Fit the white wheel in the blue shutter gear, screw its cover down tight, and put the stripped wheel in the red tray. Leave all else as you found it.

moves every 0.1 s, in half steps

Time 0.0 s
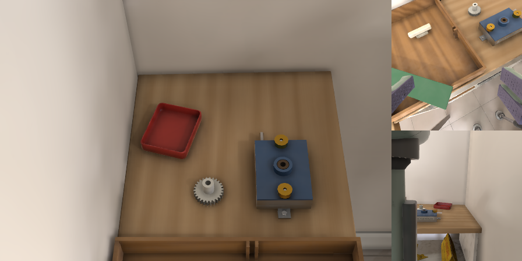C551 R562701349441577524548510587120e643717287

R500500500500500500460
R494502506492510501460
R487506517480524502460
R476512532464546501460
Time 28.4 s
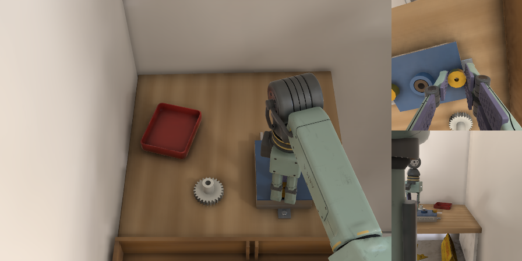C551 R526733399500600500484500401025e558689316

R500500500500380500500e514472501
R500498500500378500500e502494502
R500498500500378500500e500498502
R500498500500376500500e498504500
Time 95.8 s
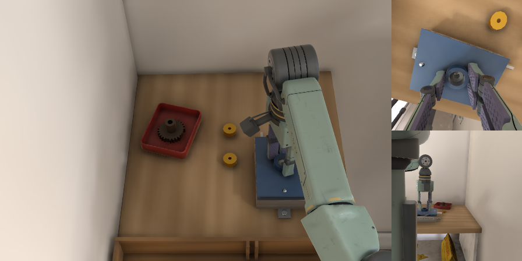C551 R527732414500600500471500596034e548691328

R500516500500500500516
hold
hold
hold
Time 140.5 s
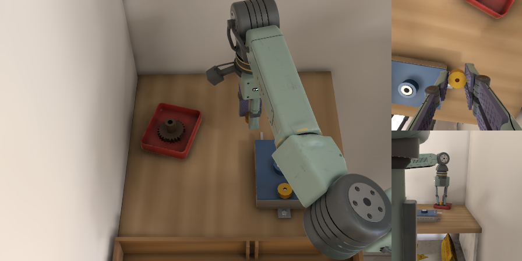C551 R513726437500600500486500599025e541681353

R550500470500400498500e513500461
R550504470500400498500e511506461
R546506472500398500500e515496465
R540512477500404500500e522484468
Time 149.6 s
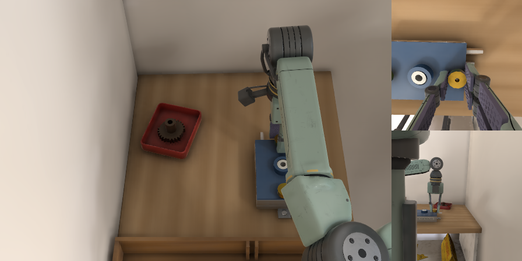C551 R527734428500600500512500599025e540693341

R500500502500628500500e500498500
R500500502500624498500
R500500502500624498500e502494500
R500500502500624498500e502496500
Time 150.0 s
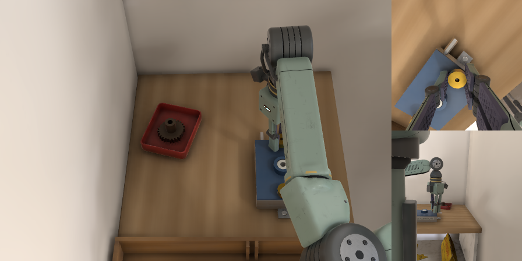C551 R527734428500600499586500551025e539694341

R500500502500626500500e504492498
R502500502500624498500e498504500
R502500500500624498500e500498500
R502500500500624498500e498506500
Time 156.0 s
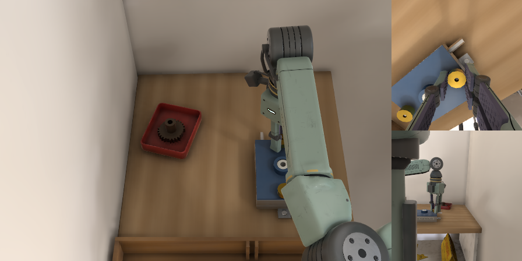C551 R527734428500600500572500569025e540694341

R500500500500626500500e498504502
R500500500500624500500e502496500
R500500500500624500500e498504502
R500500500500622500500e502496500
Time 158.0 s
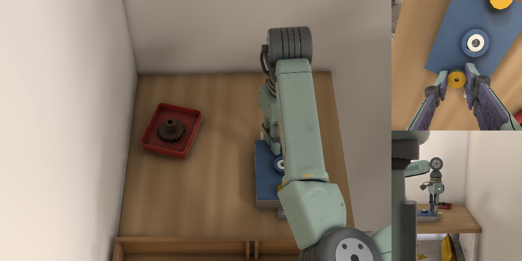C551 R527734428500600500409500459028e538697342

hold
hold
R500500500500492500500
R500500500500450500500
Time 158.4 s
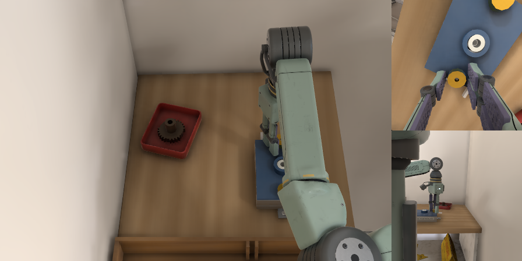C551 R527734428500600500411500454034e538697342

R500500500500404500500
R500500500500382500500
R500500500500380500500
R500498500500378500500e524446496
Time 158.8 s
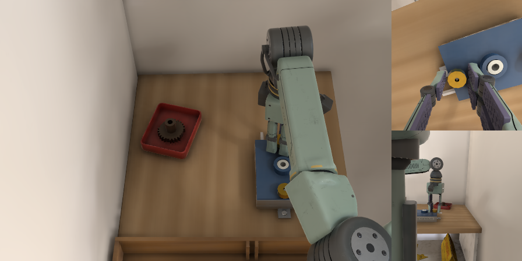C551 R527734428500600500477500403034e541689341

R500498500500378500500e512472497
R500500500500378500500
R500502500500376500500e500500500
R500500500500376500500e502498500
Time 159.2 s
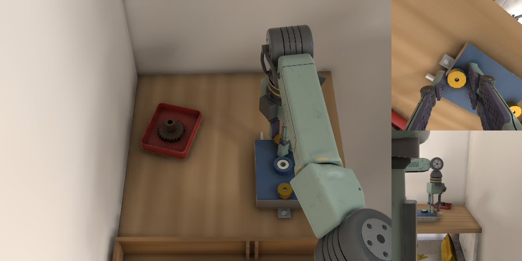C551 R527734428500600500561500421034e544684340

R500500500500378500500e498506500
R500498500500376500500e500502500
R500498500500378500500e500500498
R500500500500378500500e500502496
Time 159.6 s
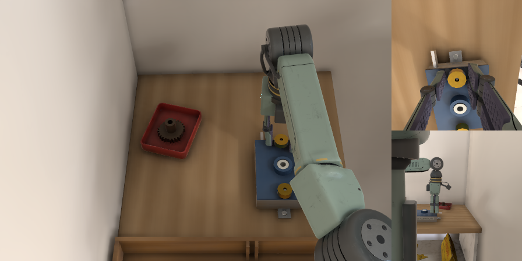C551 R527734428500600500600500500034e544685340

R500500500500378500500e502496500
R500500500500378500500e498504500
R500500500500378500500e500502500
R500500500500378500500e500502500
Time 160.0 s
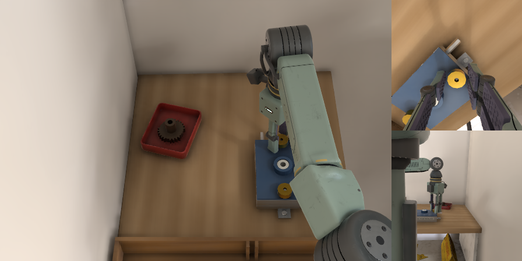C551 R527734428500600500563500578034e543685340

R500500500500376500500e500502498
R500498500500378500500e500498500
R500500500498376500500e498502502
R500500500498376500500e500498502
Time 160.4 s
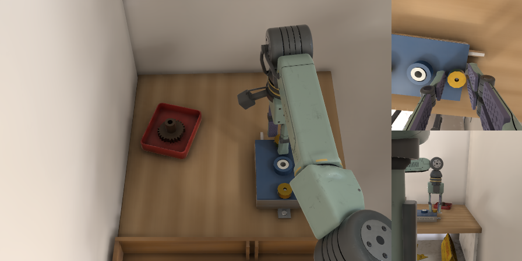C551 R527734428500600500490500599034e543685340

R500500500500384500466e498504500
R500500500500426500500
R500500500500470500500e498504500
hold
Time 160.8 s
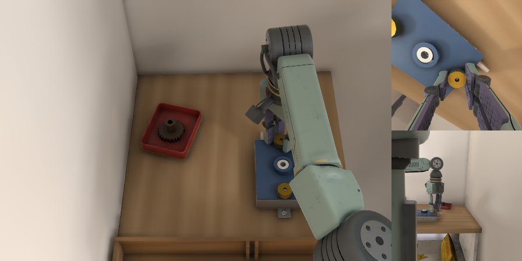C551 R527734428500600500439501579026e543685340

R500500502
hold
R500500502500510500500
R500500502500552500500
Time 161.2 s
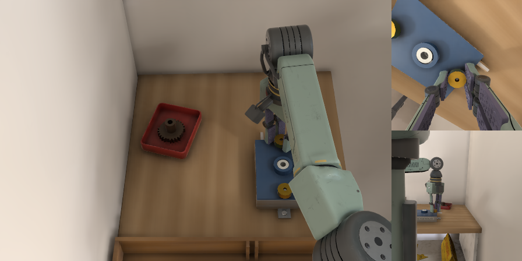C551 R527734428500600499443501582025e543686340

R500500502500596500500
R500500502502620500500
R500500502502626500500e486532503
R500500502500624500500e492518503
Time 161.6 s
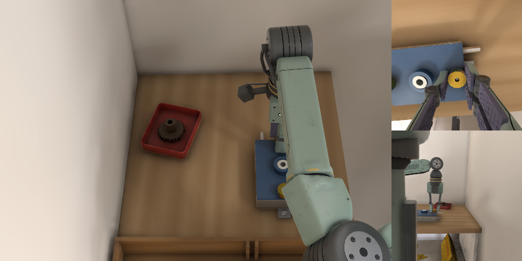C551 R527734428500600500513500599025e540692341

R500500502500626500500e498506500
R502500502500624498500e500502498
R502500500500624498500e504492498
R502500500500624498500e498504500
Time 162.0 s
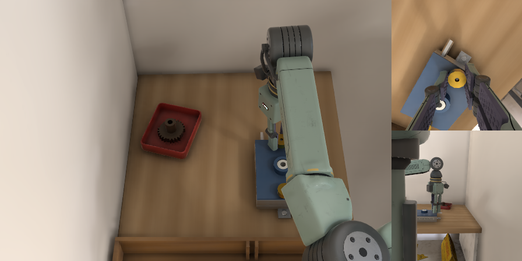C551 R527734428500600500592500540025e540693341

R502500500500624500500e500500500
R502500500500622498500e498506500
R502500500500624498500e502496500
R500500500500624498500e498506500
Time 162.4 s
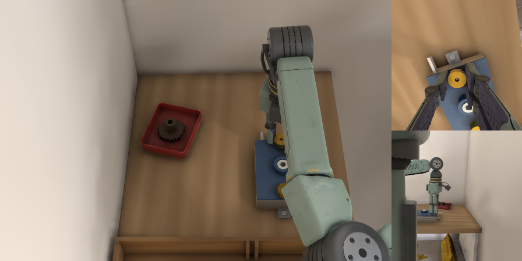C551 R527734428500600500589500454025e540693341

R500500500500622498500e500498500
R500500500500622498500e498504500
R500500498500624500500e500498502
R500500498500624500500e496508504
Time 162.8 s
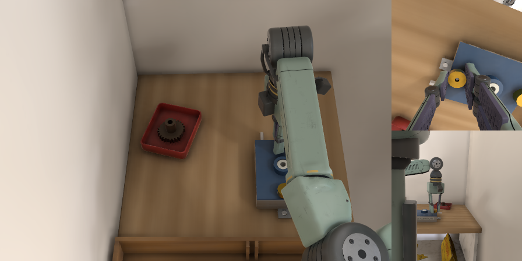C551 R527734428500600500519500402025e540693341

R500500500500622500500e500498502
R500500500500624500500e500498502
R498500500500622500500e504490500
R498500500500626500500
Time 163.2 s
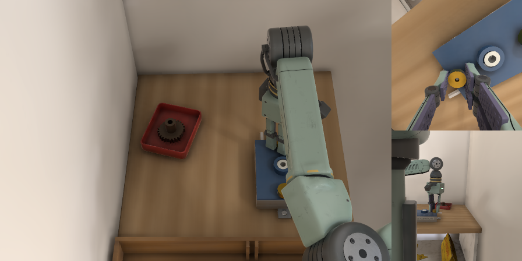C551 R527734428500600500435500424025e540693341

R498502500500616500500
R498500500500574500500
hold
hold
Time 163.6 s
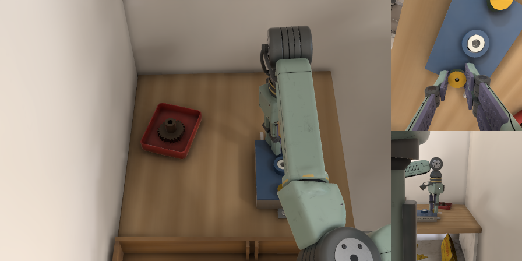C551 R527734428500600500409500459025e538698342

hold
R498500500500500500510
R498500500500500500509
hold
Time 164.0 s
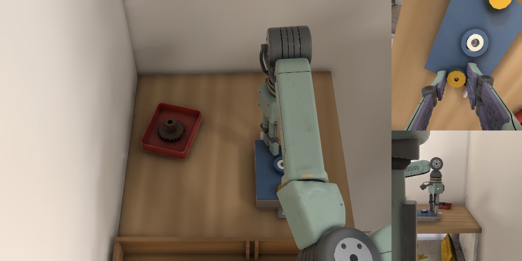C551 R527734428500600500409500459034e538698342

hold
R500500500500474500500e506484496
R500502500500428500500
R502500500500396502500
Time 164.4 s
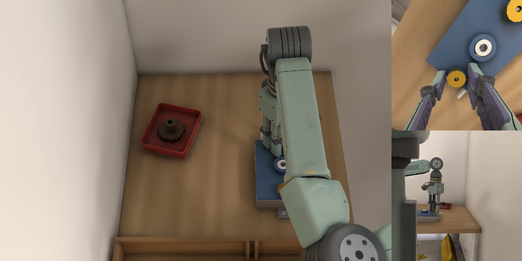C551 R527734428500600500427500431034e539695342

R502500500500382500500
R500498500500384500500
R498500500500384500500
R500500500500380500500e512478497
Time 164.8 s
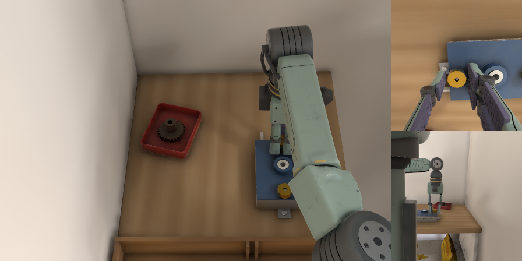C551 R527734428500600499504499400034e543686341

R500500500500382500500e502496502
R500500500500384500500e500502500
R500500500500382500500e500498502
R500500500500384500500e502498498
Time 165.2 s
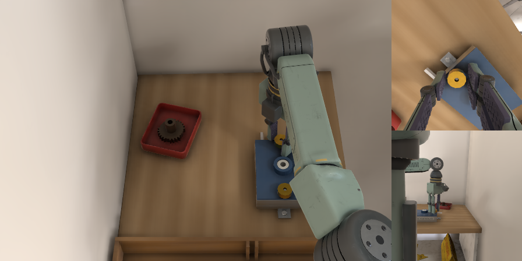C551 R527734428500600500571499429034e543685341

R500500500500382500500e498504498
R500500500500382502500e500500500
R500500500500384502500e498506500
R500500500500384500500e502496500
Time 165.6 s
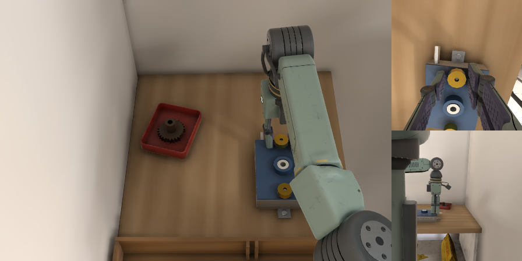C551 R527734428500600500600500508034e543685340

R500500500500382500500e500500500
R500500500500380500500e502496498
R500500500500382500500e498504500
R500500500500382500500e502496500
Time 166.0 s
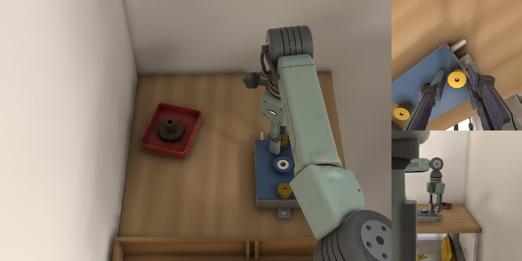C551 R527734428500600500550500587034e543685340

R500500500500382500500e500500500
R500500500500382500500e498502500
R500500500500382500500e500500500
R500500500500384500500e498506500
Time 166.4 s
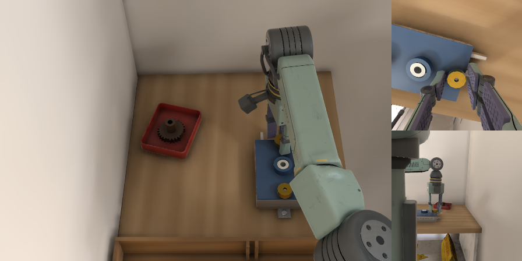C551 R527734428500600500468500595034e543685340

R500500500500384500500e502496500
R500500500500382500500e500498502
R500500500500380500500e504492502
R500500500500402500466
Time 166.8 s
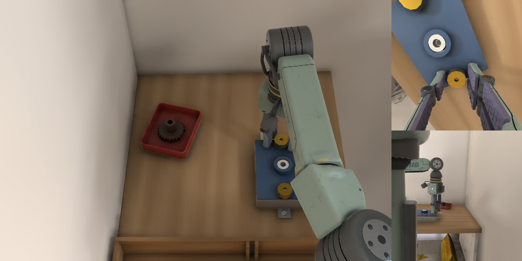C551 R527734428500600500412500547034e544684340

R500498500500446500500
R500500500500478500500
hold
R498500500
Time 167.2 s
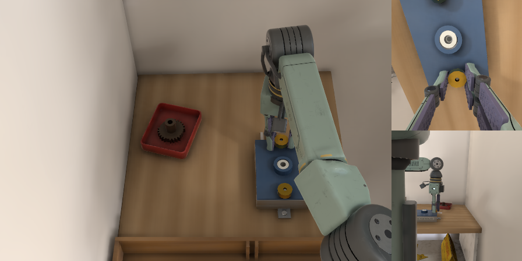C551 R527734428500600500403500522026e545682340

hold
hold
hold
hold
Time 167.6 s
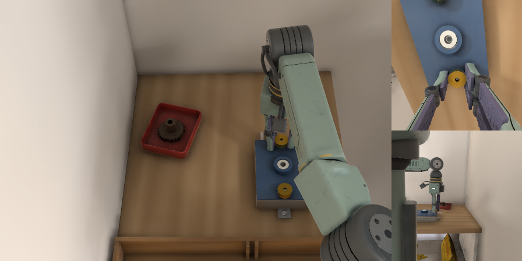C551 R527734428500600500403500522025e545682340

R498500500500550500500
R498500500500600500500e476546502
R498500500500622500500
R498500500500626500500
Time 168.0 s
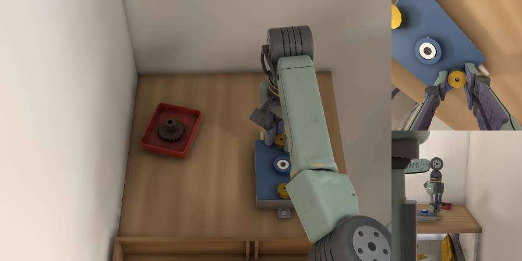C551 R527734428500600500437500578025e542689341

R498500502500624500500
R498500502500626500500e492520503
R500500502500624500500e496510502
R500500502500626500500e500498500
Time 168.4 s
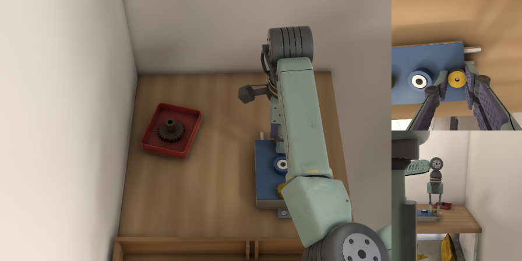C551 R527734428500600500523500597025e540694341

R500500502500626500500e498504500
R500500502500624500500e502496500
R500500502500622498500e502494500
R500500502500624498500e502494500
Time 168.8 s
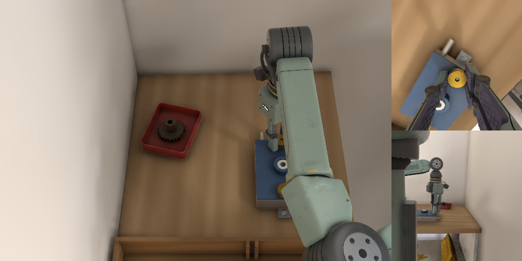C551 R527734428500600500585500552025e540693341

R500500502500622500500e500500500
R502500502500622500500e500500500
R502500500500624500500e500500500
R502500500500624498500e500500500
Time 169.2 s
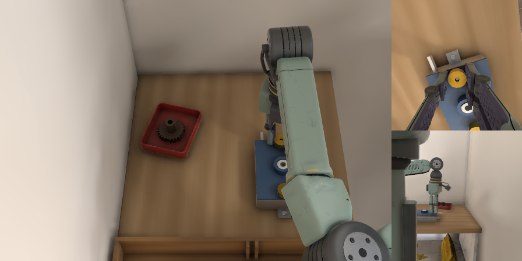C551 R527734428500600500590500457025e540693341

R502500500500622498500e500500500
R502500500500624498500e498504500
R502500500500624498500e498504500
R500500500500622498500e500500500
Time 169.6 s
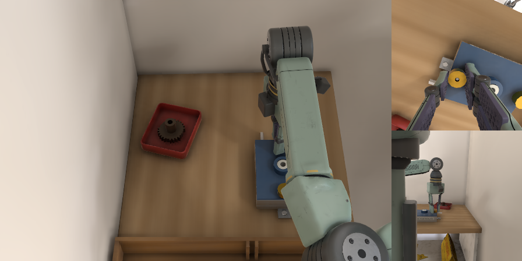C551 R527734428500600500523500403025e540693341

R500500500500622500500e500500500
R500502500500622500500e500500500
R500500500500610500500
R500500500500594500500e502496500
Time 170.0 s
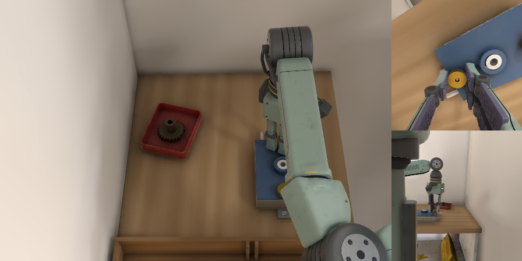C551 R527734428500600500444500417025e539694341

R498500500500582500500e504490500
R498500502500570502500
R498500502500544502500
hold
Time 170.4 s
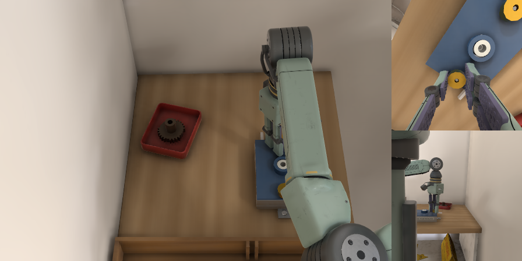C551 R527734428500600499417500444025e539694341

hold
hold
R498500502500504500515
hold
hold
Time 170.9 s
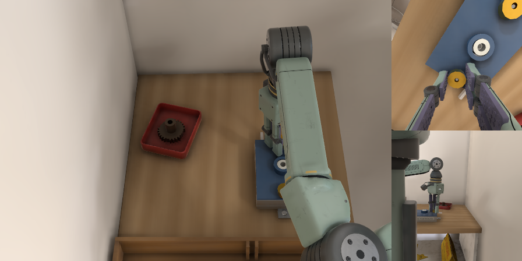C551 R527734428500600499416500445030e539694342

hold
hold
hold
R500490500
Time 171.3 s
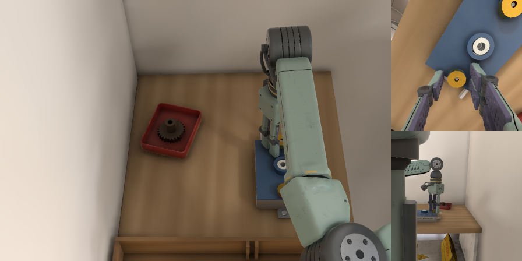C551 R527734428500600499416500446040e539694342

R500470500
R500458500499490508540
R500460500496470522500
R500462500495454533500
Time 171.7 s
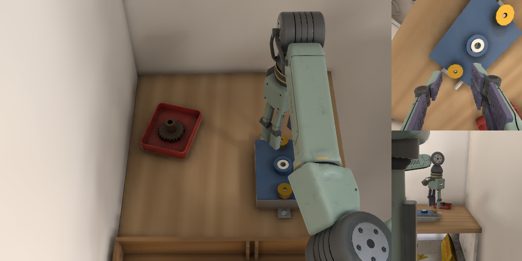C551 R527726428490599497425490434050e541688342

R502462502497446538500
R504464502501444540500e523444514
R506464502505442544500e516458521
R510466503510444545500e516458525
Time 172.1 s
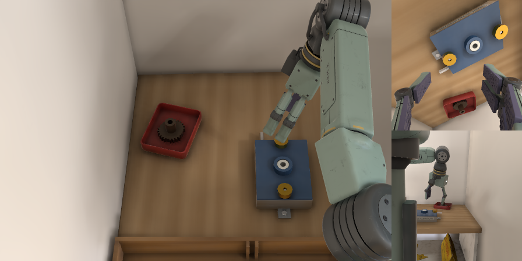C551 R528718429463592489463475410080e546676345

R512468505512444545500e508470529
R516470505518446547500e511468533
R519474509522448546500e513466535
R521476506521454542500e505476538
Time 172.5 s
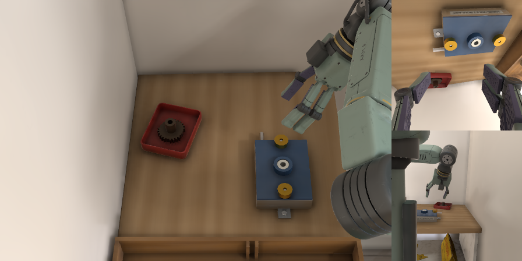C551 R532712430440578481509483402080e549668352

R518484505519466533500e495494535
R510492503514480521500e494502523
R504498502507490509500e497502510
hold
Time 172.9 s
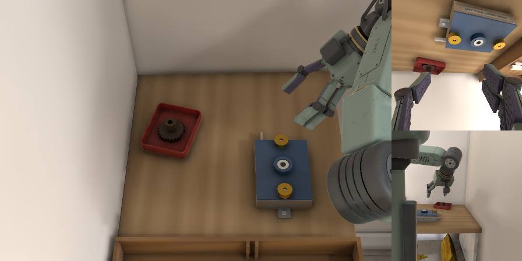C551 R534711430432571479523493403080e548668357

hold
R500500500
hold
hold
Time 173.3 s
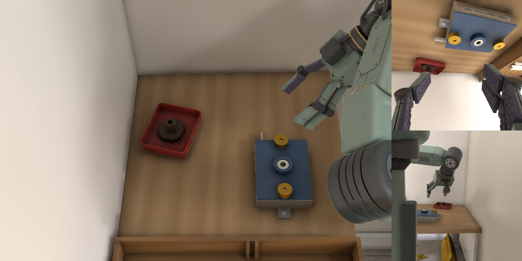C551 R534711430433571479523493403080e548667357

hold
hold
hold
hold
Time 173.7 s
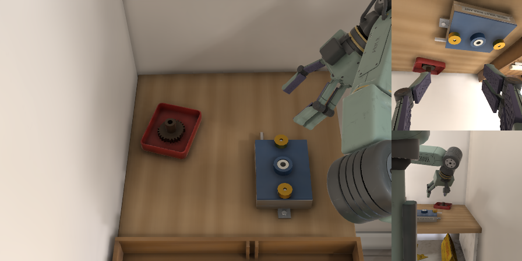C551 R534711430433571479523493403080e548667357

done
